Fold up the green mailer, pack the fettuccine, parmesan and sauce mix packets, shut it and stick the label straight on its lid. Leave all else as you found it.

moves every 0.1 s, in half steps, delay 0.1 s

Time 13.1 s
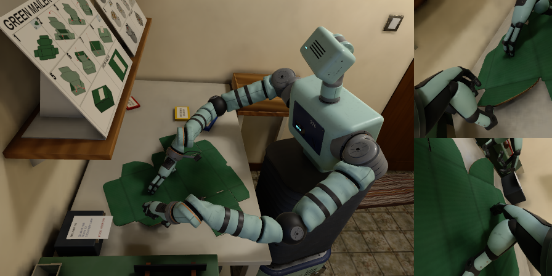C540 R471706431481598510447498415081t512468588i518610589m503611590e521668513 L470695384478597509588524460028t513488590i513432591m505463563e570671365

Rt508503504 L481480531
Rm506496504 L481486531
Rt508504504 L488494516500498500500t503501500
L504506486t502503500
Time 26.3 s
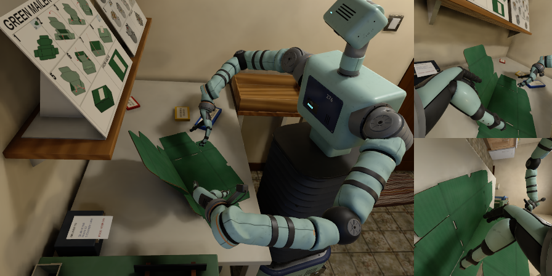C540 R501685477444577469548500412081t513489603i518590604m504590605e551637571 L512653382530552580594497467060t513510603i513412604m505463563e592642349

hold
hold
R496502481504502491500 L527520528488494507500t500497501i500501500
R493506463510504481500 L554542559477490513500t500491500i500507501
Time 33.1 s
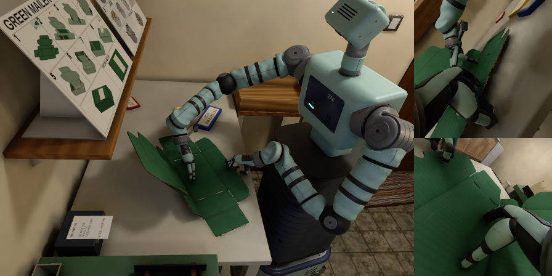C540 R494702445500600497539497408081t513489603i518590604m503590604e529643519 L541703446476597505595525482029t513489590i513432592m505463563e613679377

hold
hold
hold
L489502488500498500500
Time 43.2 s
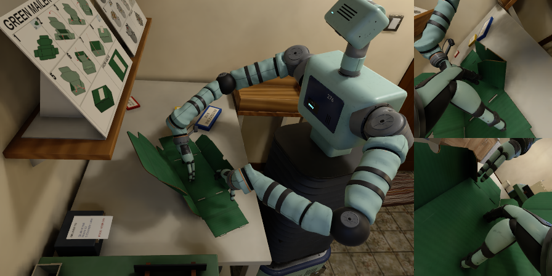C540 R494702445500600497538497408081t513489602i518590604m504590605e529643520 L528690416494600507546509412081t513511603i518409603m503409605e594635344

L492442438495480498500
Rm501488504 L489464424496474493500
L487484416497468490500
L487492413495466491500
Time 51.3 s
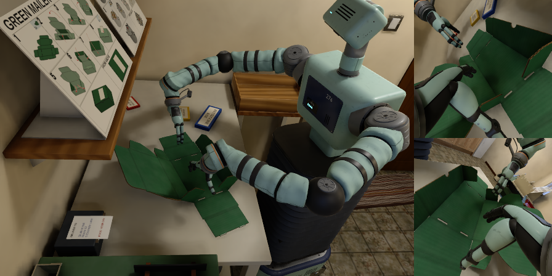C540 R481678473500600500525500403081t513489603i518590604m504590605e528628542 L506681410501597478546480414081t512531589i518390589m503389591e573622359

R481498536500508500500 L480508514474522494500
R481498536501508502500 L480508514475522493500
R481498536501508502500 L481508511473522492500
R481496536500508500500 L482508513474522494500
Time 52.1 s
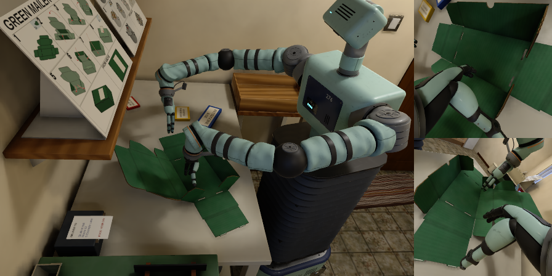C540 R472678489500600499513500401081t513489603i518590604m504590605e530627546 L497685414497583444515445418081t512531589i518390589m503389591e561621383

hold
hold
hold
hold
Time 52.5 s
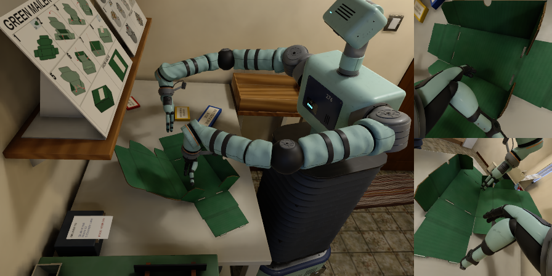C540 R472678489500600500513500401081t513489603i518590604m504590605e530627547 L497685415497582443513444418081t512531589i518390589m503389591e561621385

L504496500
L508496498
R505496497
hold
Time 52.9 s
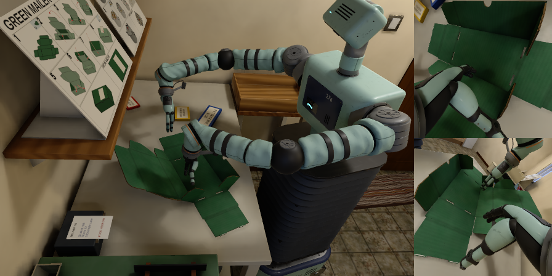C540 R472678489500600500513500401081t513489603i518590604m504590605e530627547 L497685415497582443513443419081t512531589i518390589m503389591e561621384

hold
hold
L495524496502512496500
L491548492507520492500
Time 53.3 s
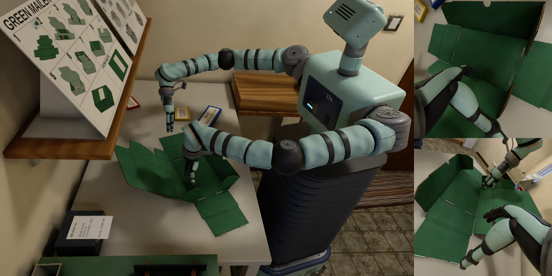C540 R472678489500600500513500401081t513489603i518590604m504590605e530627547 L496687414496582443509444418081t512531589i518390589m503389591e561623386

L496542493506514494500
L502524496504506500500
L505518497
L505516497501498502500
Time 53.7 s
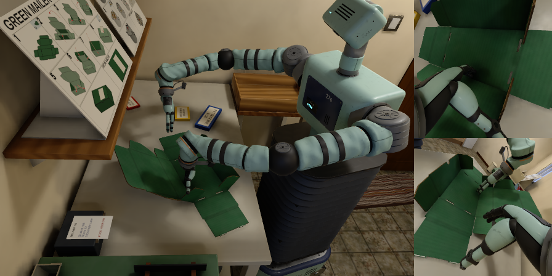C540 R472678489500600500513500401081t513489603i518590604m504590605e530627547 L495695413494585447502447415081t512531589i518390589m503389591e561628389

L507514501502492503500
L510514501503488505500
L512514505498480508500
L517514509493472511500t502501500e501494486
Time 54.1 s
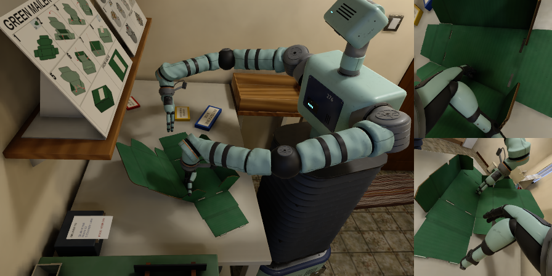C540 R472677489500600500513500401081t513489603i518590604m504590605e530627547 L496696414495585448510449415081t511531589i518390589m504392591e562629388

L519516512493470513500m498496499e502492483
L517522513496468514500t505500500i499498499m499496498
L517526513501468513500i498496498m499497498
L515528510501470513500m500499500
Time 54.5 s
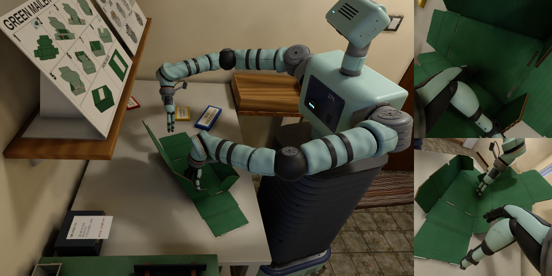C540 R473677489500600500513500401081t513489603i518590604m504590605e530627546 L500696417498584446533449421081t513532589i518397593m503389590e562626383

L506526503497480506500i499489494m500501500
L501524497496492500500i500485492m501501501
Li501483490
Lt499499501i501481488
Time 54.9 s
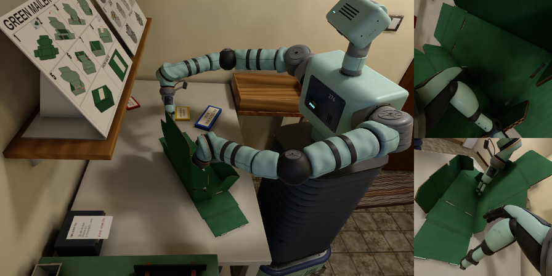C540 R473677489499600500513500401081t513489603i518590604m504590605e529627546 L502697419499586448544454423081t515532588i516400595m504389591e563626379

R496500500 Li502479486
Li502478484
Li503479483
Lt497499502i505486486
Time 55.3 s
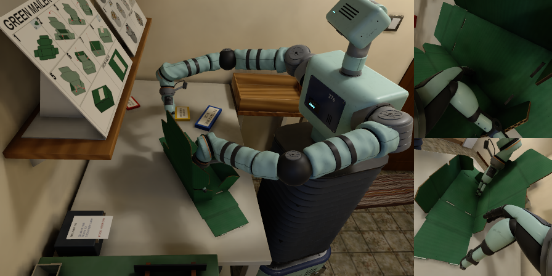C540 R472677489500600500513500401081t513489603i518590604m504590605e529627546 L502697419499585448545454423081t515532588i517381583m503391590e563626379

Li501503503
Li500510509
Lt496499501i499511510m500495500
R479524496502506499500 Li500509508
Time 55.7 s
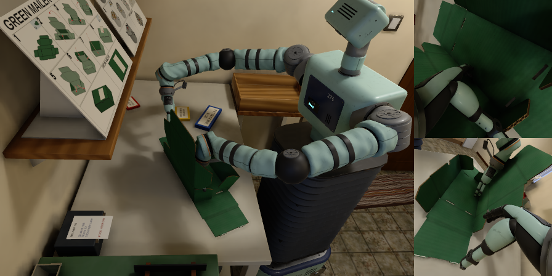C540 R472677490500600500513500401081t513489603i518590604m504590605e530627546 L501697419499585447545453424081t514532589i518383583m503393591e563626380

R450558496502514499500 Li500510508m500494500
R442574491500518500500 Lt497499501i501510508m501494499
R450576480501518502500 Li501511508m501493499
R475566468503512501500 Li501511508m500492498
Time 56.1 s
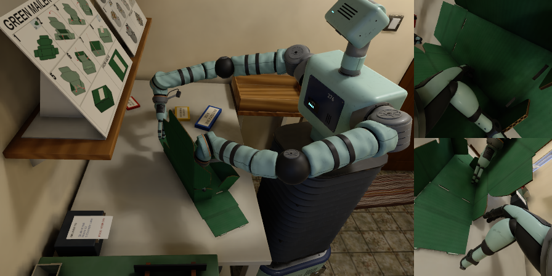C540 R462692488501600499501499400081t513489603i518590604m504590605e526633529 L501697419499585448545454424081t513531589i517386586m504392592e563626379

R502548460 Li501512508
R518526467 Li501511508m500491497
R528506484e510508554 Li502511507m500491496
R532500500497500502500e513504568 Lt498499501i502510507m500491496
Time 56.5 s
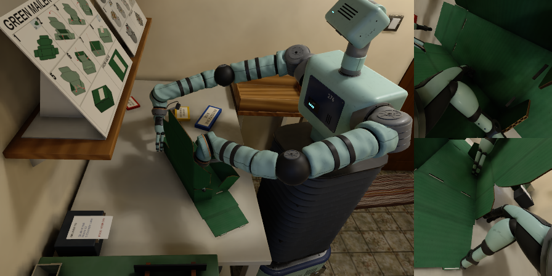C540 R465698482500600501499501400081t513489603i518590604m504590605e527637529 L501697419499586448545454423081t512531589i517389588m504392592e563626379

R533502514493500499500 Li502511507m500490495
R539502517490500499500 Li503510507
R548504512488500500500
R551502501489496501500 Lm501498499
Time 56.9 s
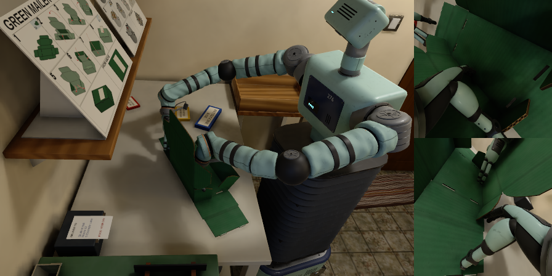C540 R472699484500600495499495400081t513489603i518590604m504590605e531638540 L501697420499586449545455423081t512531589i517390589m503383588e563626379

R552498487494490501500 Lt499499501m501502501
R546496472497484506500 Li504509507m500506503
R536496459499480514500 Lm500506503
R524496449497480520500 Lm500505502
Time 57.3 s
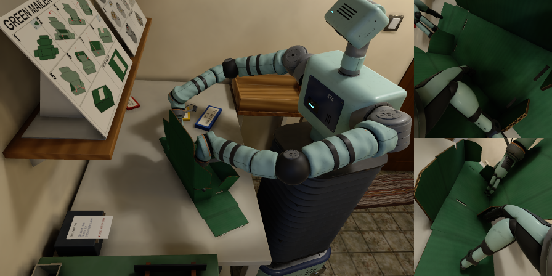C540 R484699479493599491510491401081t513489603i517589604m504590605e536640550 L501697420499586449545455423081t512531589i516390590m504387590e563626379

R514498444498480522500
R501500442497484523500 Li505509506m500501500
R493502442497492523500m500502500
R486502451496498518500
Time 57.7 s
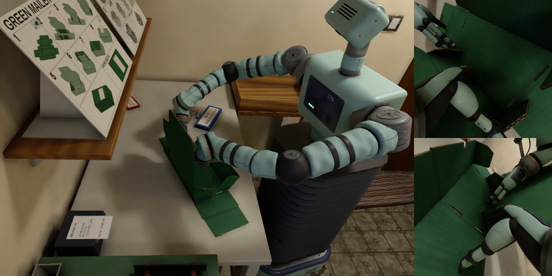C540 R484699468480597488522492403081t513489603i518590604m504589605e535642547 L501697420499586449545455423081t512531589i517390590m504389591e563626379

R482502460497500511500m500502500
R485502474498500505500 Lt499499500
Rm498503500 Li506509505
R503490514502500495500m497506499e496484514
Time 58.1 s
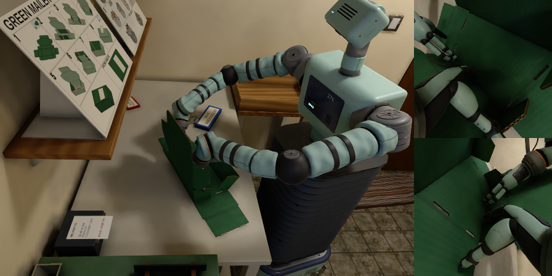C540 R482699462473595486523492403081t513489603i518590604m506586605e534644541 L501697420499586448545455423081t511531588i516390590m504389591e563626379

R515474540504500486500e500470537 Lt501499501
R519446546505502484500m497504499 Lt502499501
R515420540504502486500m498502500 Li506509506
R525426544501498497500m499501500
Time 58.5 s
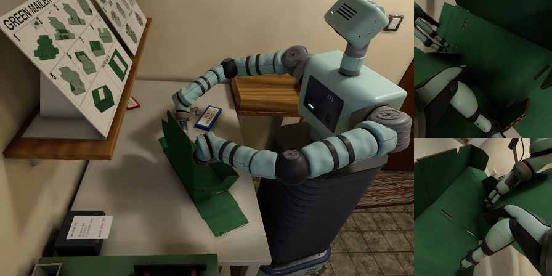C540 R485688470481597488522492403081t513489603i518590604m502593605e534635550 L501697420499586449546455423081t513531588i517390589m504389591e563626379

R547450558497494511500m500499500 Lt501498502
R564476569496490521500m501497500
R573492576494488526500 Li507509506
R576500577493486529500
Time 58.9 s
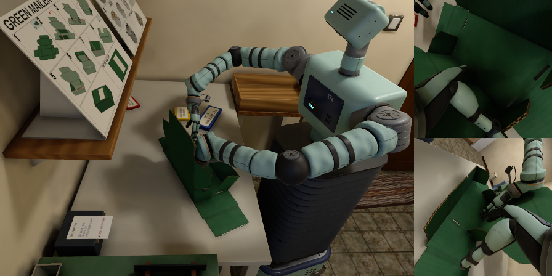C540 R498682484467593483529493405081t513489603i518590604m503591605e546629569 L501697420499586449546455423081t514532588i517390589m504389591e563626379

R576500574495486528500
R575502572495486528500 Li507508507
R576502574495486528500e586438559
R570502571494488526500e582434548 Lt499498503
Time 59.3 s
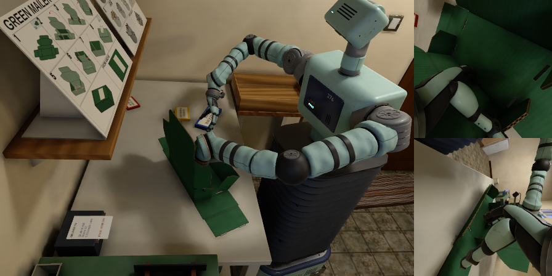C540 R512682499451584476539496408081t513489603i518590604m503590605e561622582 L501697419499586449546455423081t514531588i517390590m504389591e563626379

R562502561495488524500e578454536 Le497510515
R552504551497490520500e577482530 Lt498498502e497512515
R528502530499494510500e548494516
R508500509499498503500 Li508509505
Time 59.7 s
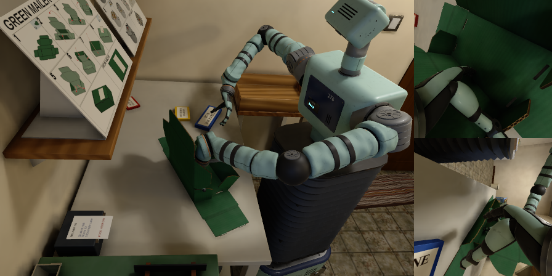C540 R525682511440574469546500411081t513489603i518590604m503590605e580612591 L501697419499586449546455424081t513531589i517389590m504389591e563626379

hold
R499498498
Li507509505
Lt498498501
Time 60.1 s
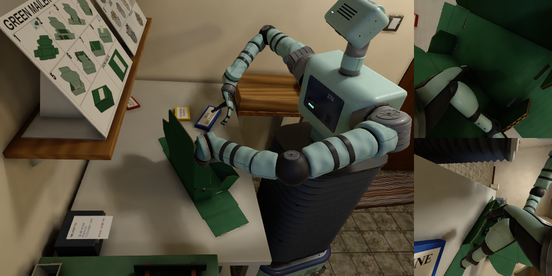C540 R525682512440574469546500411081t513489603i518590604m503590605e580612591 L501697419499586449546455424081t513531589i518390589m504389591e563626379

hold
hold
R497500495 Li507509506
R495500496 Lt499498502
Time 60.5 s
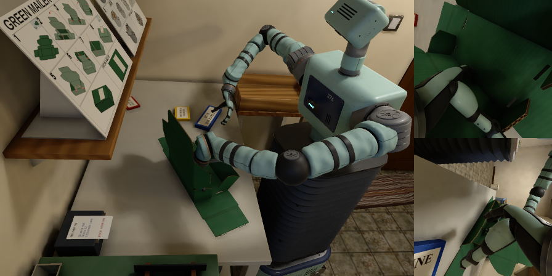C540 R525682511440574469546500411081t513489603i518590604m503590605e580612591 L501697419499586448546455424081t512531588i518390589m504389591e563626379

hold
Li508509507
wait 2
R483516487
R469534478501500497500 Lt500498502
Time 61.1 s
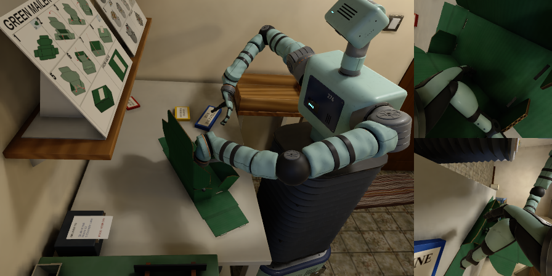C540 R524682511440574469546500411081t513489603i518590604m503590605e580612591 L501697419499586449546455424081t512531589i518390590m504389591e563626379

R462538478502498496500
R464538477
R464538477502500496500
R465538479
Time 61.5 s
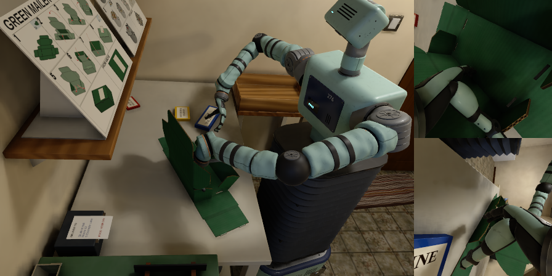C540 R516692506442575469547500412081t513489603i518590604m503590605e571626586 L501697419499586449546455424081t513531589i518390590m504389591e563626379

R469532481502500499500
R472524484
R475522484 Li507510506
R473520485
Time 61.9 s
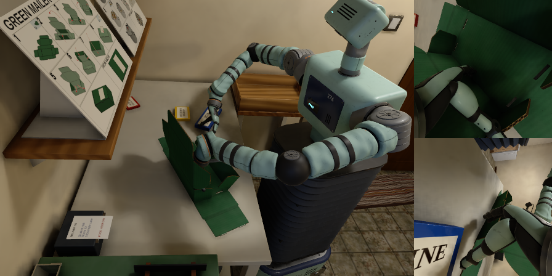C540 R509699503443576469547500412081t513489603i518590604m503590605e566634582 L501697419499586449546455424081t513531589i518390590m504389591e563626379

R470512487
R466502489
R467496491502500495500 Lt500498501
R467492491503498489500
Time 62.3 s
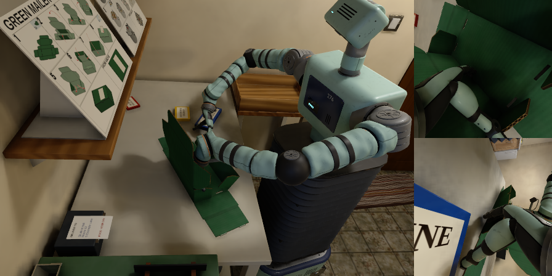C540 R502701500443576469547500412081t513489603i518590604m503590605e562638578 L501697420499586449546455424081t513531589i518390590m504389591e563626379

R464486486504496482500e455492473 Lt501498501i507509505
R461478476506494474500
R466474464508496470500m500499501 Lt502498502
R474472455510498469500 Lt502498502i507509506
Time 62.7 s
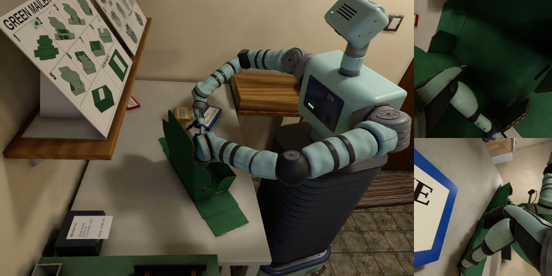C540 R495698497457585470550495414081t513489603i518590604m504590605e550637570 L501697420499586449546455424081t514532588i518390589m504389591e563626379

R485474449513498470500 Lt502498502
R495478443515500471500m499501500
R505486444515502471500 Lt501498502
R512496447515500471500m499502499
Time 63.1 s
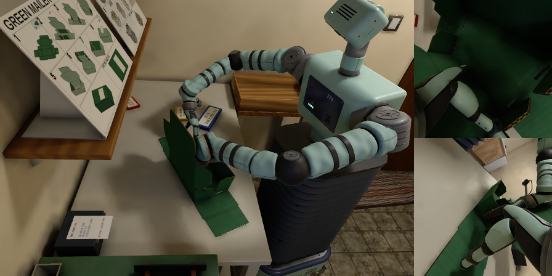C540 R493694487476594477550492414081t513489603i518590604m504589606e541635562 L501697419499586449546455423081t516532588i518390589m504389591e563626379

R519502452517500470500m499502499
R528506456518500471500 Lt499498502i507509507
R538512465513500479500
R542518476507500487500 Lt498498502
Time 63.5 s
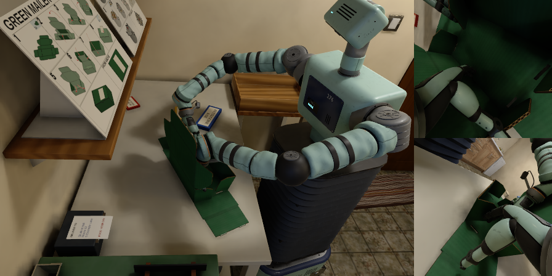C540 R499695477500600491547492412081t513489603i518588604m503591605e533635549 L501697419499586449546455423081t517532588i518390590m504389591e563626379

R539520487i500502499 Lt498498502
R532520496 Lt497498502
R520512498
R504502500i502501500 Lt497498502
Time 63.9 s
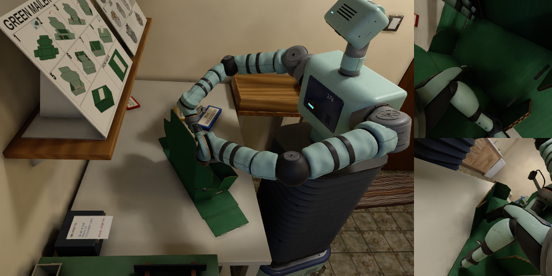C540 R506699474504600492547491412081t513489603i516590603m503591605e535637550 L501697419499586449546455423081t515531589i518390590m504389591e563626379

R482484501
R464462505i503501500e485474490
R461444508499500503500i502499500 Lt498498501
R468432509498500505500i500499500
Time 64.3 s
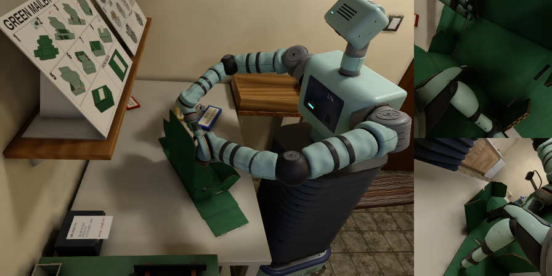C540 R502694476504600492547491412081t513489603i518591603m503591605e533632550 L501697419499586449546455423081t514531589i518390590m504389591e563626379

R477422508496500509500i499499500 Li506509506
R483422507496500509500
R491450505 Lt500498502
R497484499498500501500
